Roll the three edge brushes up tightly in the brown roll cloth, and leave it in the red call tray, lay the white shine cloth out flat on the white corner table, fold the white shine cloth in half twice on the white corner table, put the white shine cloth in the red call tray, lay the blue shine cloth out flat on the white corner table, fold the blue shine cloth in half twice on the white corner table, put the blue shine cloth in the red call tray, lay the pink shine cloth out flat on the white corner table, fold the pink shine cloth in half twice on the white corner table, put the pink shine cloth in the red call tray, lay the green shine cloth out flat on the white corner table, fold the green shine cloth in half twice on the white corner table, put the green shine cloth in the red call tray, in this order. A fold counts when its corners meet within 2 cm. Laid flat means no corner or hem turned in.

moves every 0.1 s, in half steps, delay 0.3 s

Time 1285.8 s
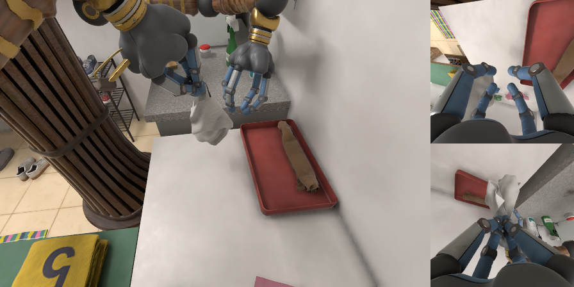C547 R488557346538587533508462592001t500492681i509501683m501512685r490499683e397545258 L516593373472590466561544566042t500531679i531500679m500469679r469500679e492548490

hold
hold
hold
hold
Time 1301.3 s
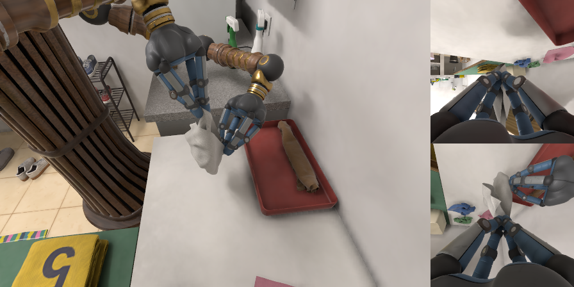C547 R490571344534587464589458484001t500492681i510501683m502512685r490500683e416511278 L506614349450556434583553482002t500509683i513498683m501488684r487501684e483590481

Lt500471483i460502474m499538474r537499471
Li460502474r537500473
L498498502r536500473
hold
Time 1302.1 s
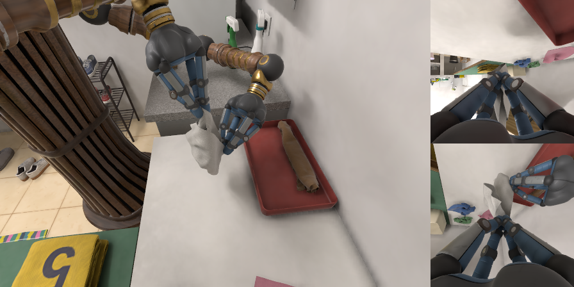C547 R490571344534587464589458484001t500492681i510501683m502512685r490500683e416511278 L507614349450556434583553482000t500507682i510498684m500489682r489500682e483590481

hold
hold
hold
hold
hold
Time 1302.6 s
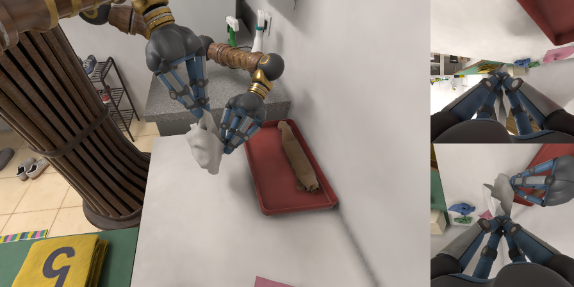C547 R490571344534587464589458484001t500492681i510501683m502512685r490500683e416511278 L507613350450556434583553482000t500507682i510498684m500489682r489500682e483590481

hold
hold
hold
hold
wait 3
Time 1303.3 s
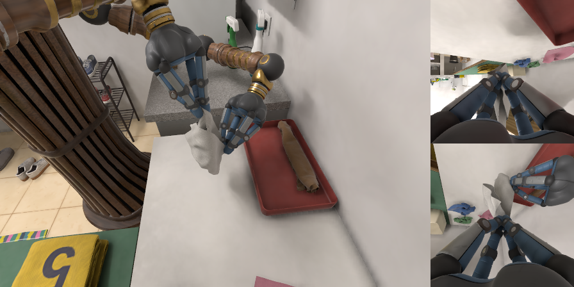C547 R490571344534587464589458484001t500492681i510501683m502512685r490500683e416511278 L507613350450556434583553482000t500507682i510498684m500489682r489500682e483590481

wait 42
R494506498502494500500 L498496504500498500500
R492514495504488502500 L496492506
R489522491506484504500 L497490508502498500500
R489526489506480504500 L497488508502496500500
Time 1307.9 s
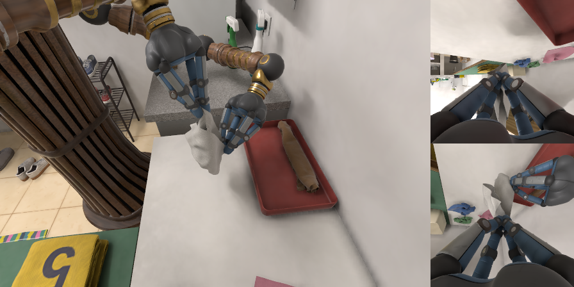C547 R490571344535587464589458485001t500492681i510501683m502512685r490500683e415511277 L507613350450556434583553482000t500507682i510498684m500489682r489500682e483590481

R489530487506478504500 L497486512502496500500
R487532487506476504500 L497484514502496500500
R485534485508474505500e461538463 L499482514502496500500e505486514
R485534483508472505500 L497480512504496500500e505484512
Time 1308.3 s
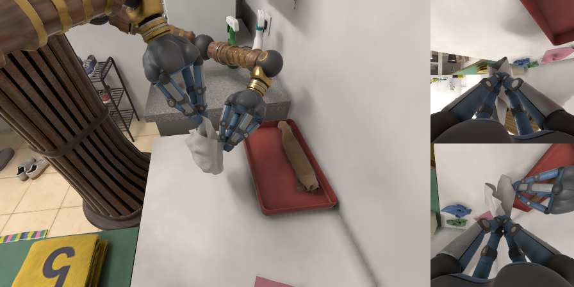C547 R488576342537589473592461495001t500492681i510501683m502512685r490500683e410518270 L507611351452557433583553485000t500507682i510498684m500489682r489499682e482590484

R484534481506472506500 L497480512504494500500e503490510
R486532481506472506500 L499478512504494498500e503488512
R486530477506472506500 L499478512504494500500
R484530473506472504500 L497476508502494500500
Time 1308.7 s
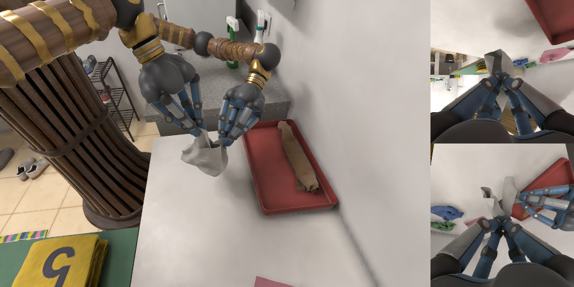C547 R485584339537592485593464512001t500492681i510501683m502512685r490500683e400526262 L506608354454559433584553490000t500507682i510498684m500489682r488499682e483588488

R483530467504470504500 L494474506502494500500
R481530461504468502500 L493470507504494500500
R481530457504468502500 L489466507506492500500
R480528455502468502500e442532479 L484462503506492498500e509472511
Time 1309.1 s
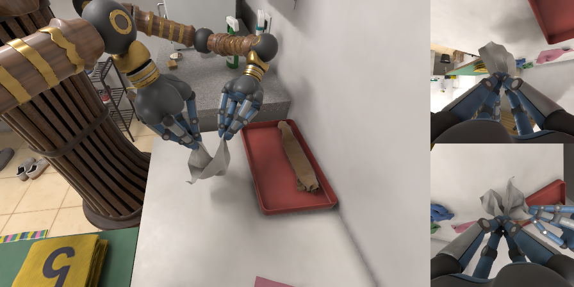C547 R482592333536593497589467531001t500492681i510501683m502512685r490500683e389535255 L506603356458561432585553495000t500507682i510497684m500489682r488499682e483585491

R483522457502468502500 L480460504506492498500e509470511
R483518459502470500500 L478456506506490500500e507472511
R485514459502470500500 L478454506506488500500e507470511
R483510459500470500500 L476452504506490500500e509466509
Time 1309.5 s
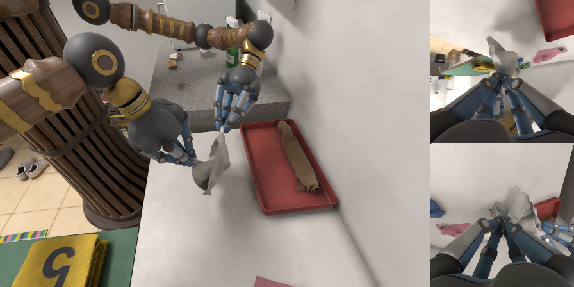C547 R478598324534594508579467551001t500492681i510501683m502512685r490500683e375542249 L504596357463564432586552503000t500507682i510497684m500489682r488499682e485580494

R483508459500470500500 L474452502506490500500e509466507
R483508457500470498500 L476452502506490500500e508464505
R485506457500470496500 L476454502506490500500
R485506459502470496500 L476456502506490500500
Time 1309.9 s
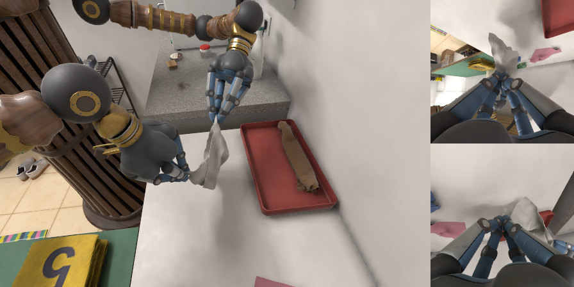C547 R475602315531594517565466568001t500492681i510501683m502512685r490500683e365547246 L499586357469568433585551512000t500507682i510497684m500489682r488499682e487572497

R485506465502470496500 L480460502506490500500
R488504471500472496500 L482464501504490500500
R492502481502472496500 L484468501504490498500
R495500486502472494500t500525484i460499475r541500474 L486470501506490500500e508460495
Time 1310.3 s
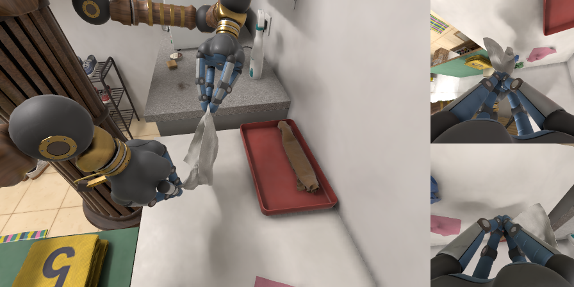C547 R472604305529593525547464581001t500492681i510501683m502512685r490500683e356553245 L495577357476571434584549522000t500507682i510497684m500489682r488499682e488563498

R498500494503472492500t500515489i475499486m498470483r525500486 L486468499506490500500e508456495
R498498502503474492500t500495497i497499494m498494492r502500495 L486470497506490500500
R500498504503474492500t500483498i515499497m498512495r485500497e508516503 L488472497506490498500
R502498506505472492500t500484499i519499495m498509493r482501495 L488472497506490498500
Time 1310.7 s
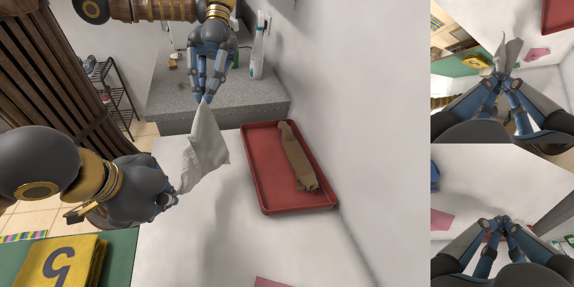C547 R470604301526591532526461588001t500492681i509501683m502512685r490500683e354558246 L492570357481574435582548531000t500507682i510497684m500489682r488499682e490555498

R504498506507472489500t500486501i519501498m498521497r476502498 L488476497504490500500
R504496506507474487500t500495500i510500499m500512499r489501498 L490478495504492500500
R503496508507474487500i503500500m500506501r498500500 L494480496504494500500
R504496506507476487500m500499501e515522507 L494484496502496500500
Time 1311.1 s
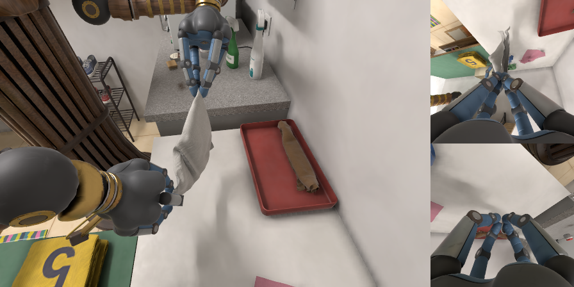C547 R471604302524588541505456590023t500476679i521500679m500519678r478500679e354562247 L490564356487577438580545539000t500507682i510497684m500489682r488499682e491547496

R504498506507478489500m500498501r503500500 L494488496
R506496504507480489500t500498500i501500500m500501500r499500500 L494488494
R506494504507480489500m500501500r499500500 L496488494
R506492504505480490500 L496488494
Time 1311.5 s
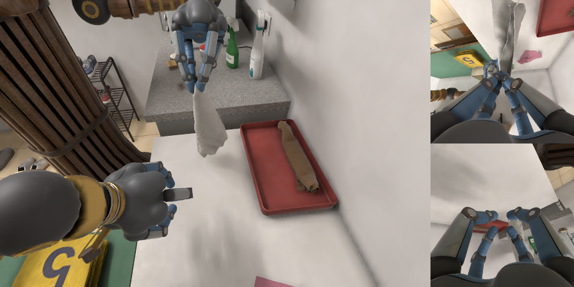C547 R472604303523583551483452586035t500473679i527500679m500528679r472500679e355568248 L488561354490579439578544544000t500507682i510497684m500489682r488499682e491543494

R508488503505480488500i501500500 L496490494
R510484503507480487500e523510506 L496492494
R512482503507480487500e525508506 L498494496
R512482503507482489500e527506506 L498496498
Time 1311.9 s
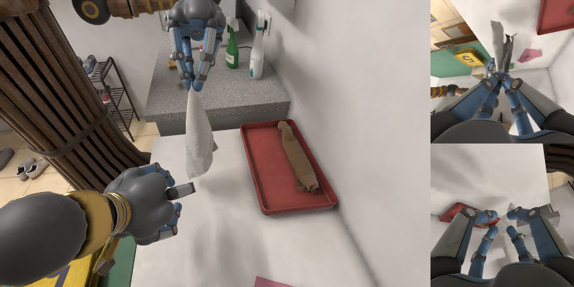C547 R473602303521578558466450580037t500471679i528500679m500528679r472500679e358572249 L488558352490579439579544544000t500507682i510497684m500489682r488499682e492541492

R510484503505484492500
R508484503505486492500
R506488504504492494500
R504492504502496496500
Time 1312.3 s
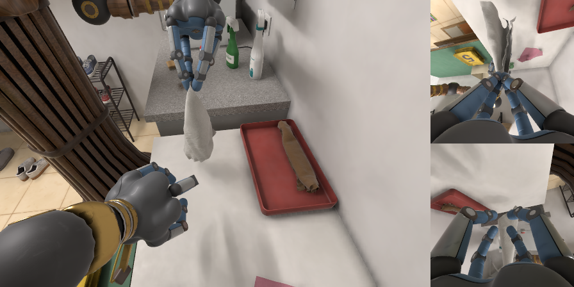C547 R476599304519573566450449570037t500471679i529500679m500528679r472500679e363573250 L487558351490579439579544544000t500507682i510497684m500489682r488499682e492541491

R500494504
R498496504500498498500
R498498502
R498498502500500500500
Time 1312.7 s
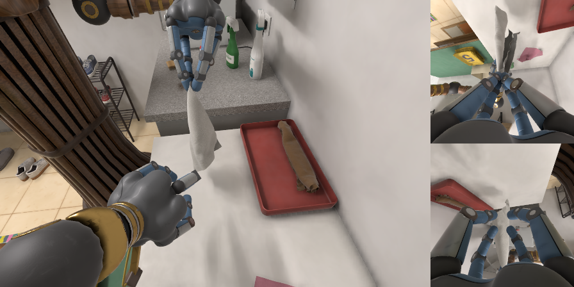C547 R478597304518571569444450566037t500471679i529500679m500528679r472500679e364574251 L487558351490579439579544544000t500507682i510497684m500489682r488499682e492541491

hold
hold
hold
hold
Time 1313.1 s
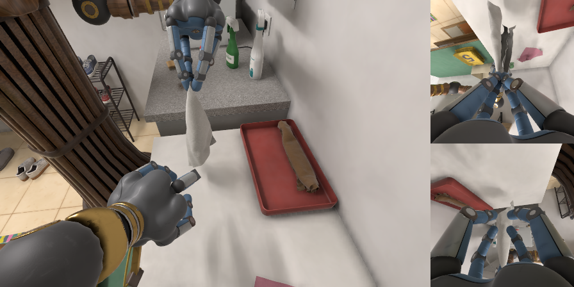C547 R478596304518570569443450566037t500471679i529500679m500528679r472500679e364574251 L487558351490578439579544544000t500507682i510497684m500489682r488499682e492541491

hold
hold
hold
R500498504 L498498504
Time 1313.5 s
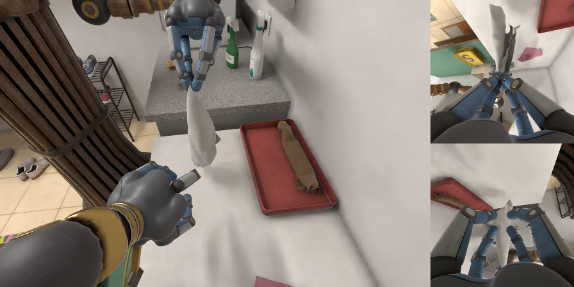C547 R478596304518570569443450566037t500471679i529500679m500528679r472500679e364574251 L487558351490578439579544544000t500507682i510497684m500489682r488499682e492541491

hold
hold
L498498504
hold
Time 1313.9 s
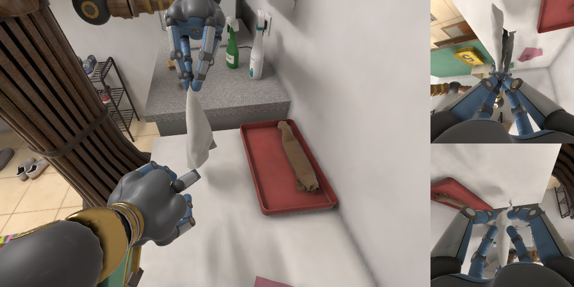C547 R478596304518570569443450566037t500471679i529500679m500528679r472500679e365574251 L487558351490579439579544544000t500507682i510497684m500489682r488499682e492541491

R498498504
hold
hold
hold
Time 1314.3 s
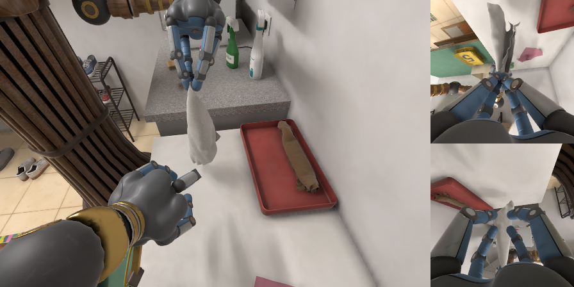C547 R478596304518570569443450566037t500471679i529500679m500528679r472500679e365574251 L487558351490578439579544544000t500507682i510497684m500489682r488499682e492541491

R498498502
hold
hold
hold
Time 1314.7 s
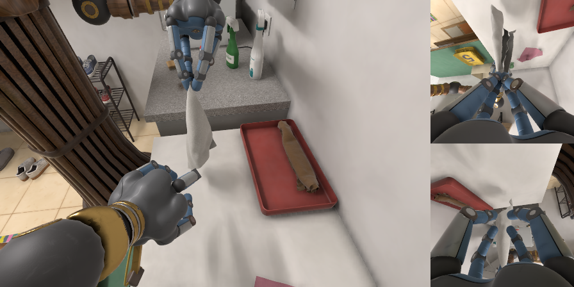C547 R478597304518570569443450566037t500471679i529500679m500528679r472500679e365574251 L487558351490578439579544544000t500507682i510497684m500489682r488499682e492541491

hold
hold
hold
hold
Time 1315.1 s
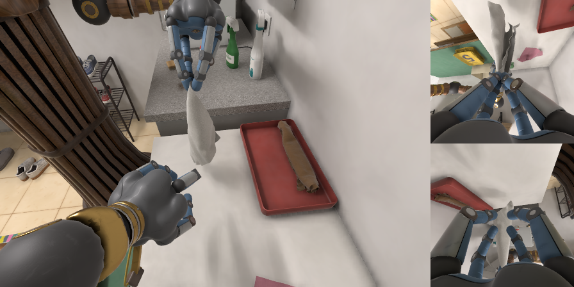C547 R478597304518570569443450566037t500471679i529500679m500528679r472500679e365574251 L487558351490578439579544544000t500507682i510497684m500489682r488499682e492541491

hold
hold
hold
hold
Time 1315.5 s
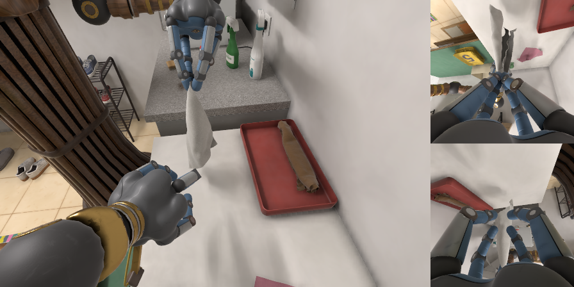C547 R478597304518570569443450566037t500471679i529500679m500528679r472500679e365574251 L487558351490578439579544544000t500507682i510497684m500489682r488499682e492541491

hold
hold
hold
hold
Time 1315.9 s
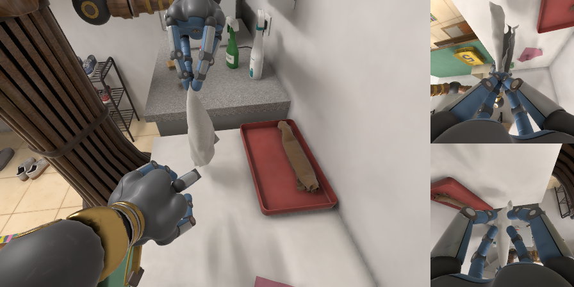C547 R478597304518570569443450566037t500471679i529500679m500528679r472500679e365574251 L487558351490578439579544544000t500507682i510497684m500489682r488499682e492541491

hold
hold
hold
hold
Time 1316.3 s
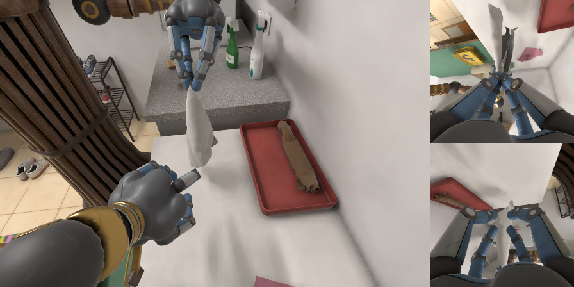C547 R478597304518570569443450566037t500471679i529500679m500528679r472500679e365574251 L487558351490578439579544544000t500507682i510497684m500489682r488499682e492541491

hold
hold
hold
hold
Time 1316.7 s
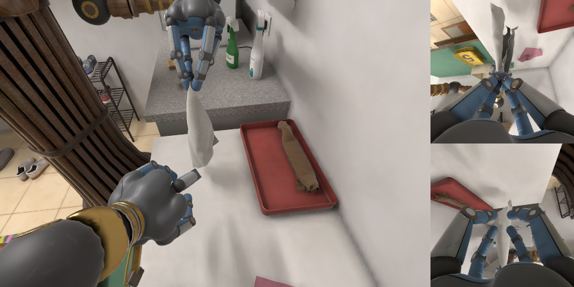C547 R478597304518570569443450566037t500471679i529500679m500528679r472500679e365574251 L487558351490578439579544544000t500507682i510497684m500489682r488499682e492541491

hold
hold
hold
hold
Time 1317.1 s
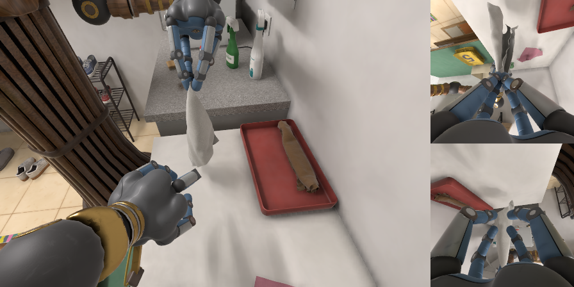C547 R478597304518570569443450566037t500471679i529500679m500528679r472500679e365574251 L487558351490578439579544544000t500507682i510497684m500489682r488499682e492541491

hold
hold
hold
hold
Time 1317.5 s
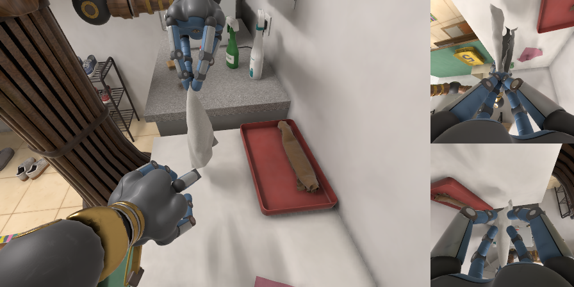C547 R478597304518570569443450566037t500471679i529500679m500528679r472500679e365574251 L487558351490578439579544544000t500507682i510497684m500489682r488499682e492541491

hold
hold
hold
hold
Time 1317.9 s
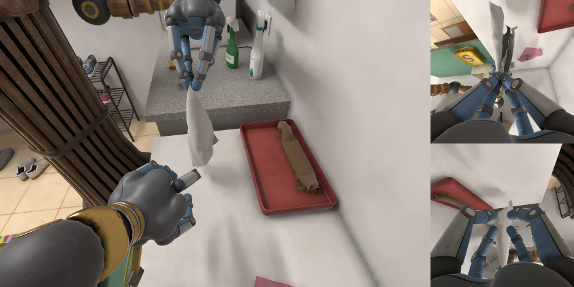C547 R478597304518570569443450566037t500471679i529500679m500528679r472500679e365574251 L487558351490578439579544544000t500507682i510497684m500489682r488499682e492541491

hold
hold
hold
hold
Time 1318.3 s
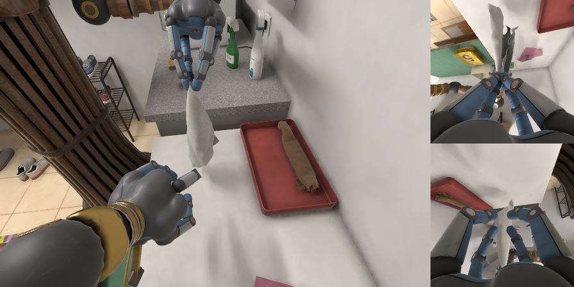C547 R478597304518570569443450566037t500471679i529500679m500528679r472500679e365574251 L487558351490578439579544544000t500507682i510497684m500489682r488499682e492541491

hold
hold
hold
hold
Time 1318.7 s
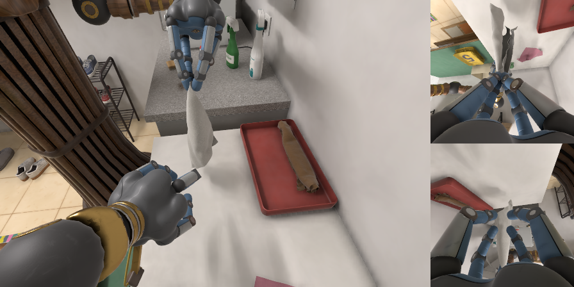C547 R478597304518570569443450566037t500471679i529500679m500528679r472500679e365574251 L487558351490578439579544544000t500507682i510497684m500489682r488499682e492541491

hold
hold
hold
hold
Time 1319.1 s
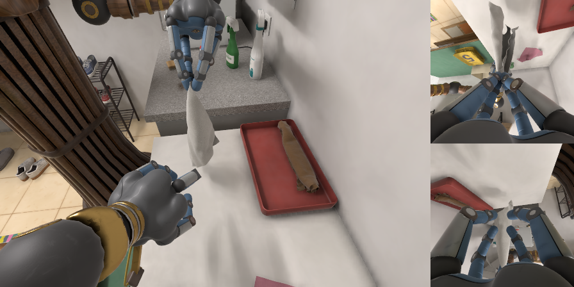C547 R478597304518570569443450566037t500471679i529500679m500528679r472500679e365574251 L487558351490578439579544544000t500507682i510497684m500489682r488499682e492541491

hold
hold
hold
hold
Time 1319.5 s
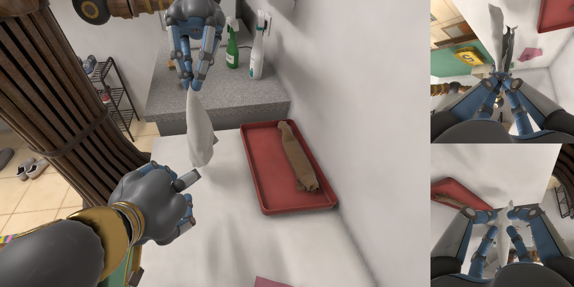C547 R478597304518570569443450566037t500471679i529500679m500528679r472500679e365574251 L487558351490578439579544544000t500507682i510497684m500489682r488499682e492541491

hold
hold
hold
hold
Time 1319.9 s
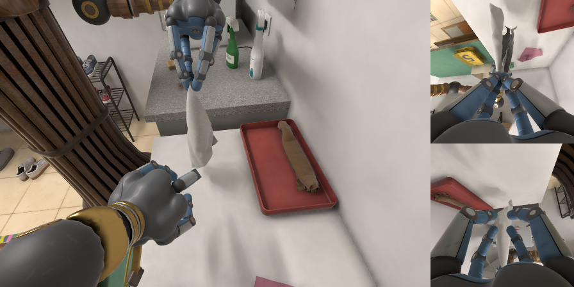C547 R478597304518570569443450566037t500471679i529500679m500528679r472500679e365574251 L487558351490578439579544544000t500507682i510497684m500489682r488499682e492541491

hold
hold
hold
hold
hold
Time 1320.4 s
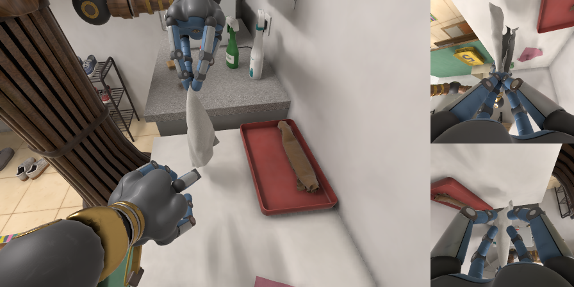C547 R478597304518570569443450566037t500471679i529500679m500528679r472500679e365574251 L487558351490578439579544544000t500507682i510497684m500489682r488499682e492541491

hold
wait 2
R502496502498502506500 L494500498500504500500
R504496500497504512500e516488501 L488500495500510500500e503502486
R508496499495506516500e528468498 L485502489500514500500e502504480
